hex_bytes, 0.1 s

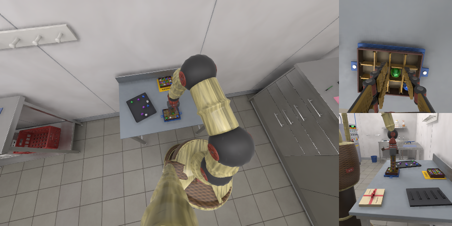R 31 945 382, 0 100 -1, 95 0 31, 34. Base. Camera 999, 0 93 36, 100 0 0

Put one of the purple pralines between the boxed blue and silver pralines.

8107E17B1800800800BEB800800800
